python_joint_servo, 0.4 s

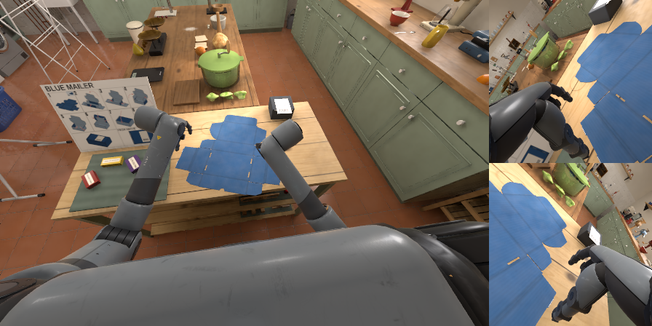R joints 1 14 -23 115 -12 -87 30, 503 -208 880, -9 -15 -98, 99 -15 -7, 60, tips 17 -6 124, 28 98 125, 6 44 75, -13 40 67. L joints 18 19 -18 99 15 -77 1, 608 194 892, -1 16 -99, -92 38 7, 60, tips 17 6 124, 28 -98 125, 6 -44 75, -13 -40 67. Torso joints 707. Head -8 59. Camera 117 -9 1447, 51 -7 -86, -14 -99 0
right.servo_j([0.020, 0.242, -0.409, 2.005, -0.210, -1.518, 0.532])
right.gripper.move(0.060)
right.move_thumb(0.017, -0.006, 0.124)
right.move_index(0.028, 0.098, 0.125)
right.move_middle(0.006, 0.044, 0.075)
right.move_ring(-0.013, 0.040, 0.067)
left.servo_j([0.318, 0.324, -0.311, 1.734, 0.268, -1.335, 0.012])
left.gripper.move(0.060)
left.move_thumb(0.017, 0.006, 0.124)
left.move_index(0.028, -0.098, 0.125)
left.move_middle(0.006, -0.044, 0.075)
left.move_ring(-0.013, -0.040, 0.067)
torso.move(0.707)
head.move(-0.140, 1.027)

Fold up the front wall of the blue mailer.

right.servo_j([-0.052, 0.239, -0.456, 1.942, -0.277, -1.424, 0.595])
right.move_thumb(0.017, -0.005, 0.124)
right.move_middle(0.006, 0.044, 0.076)
left.servo_j([0.309, 0.327, -0.349, 1.585, 0.282, -1.168, -0.065])
left.move_thumb(0.017, 0.005, 0.124)
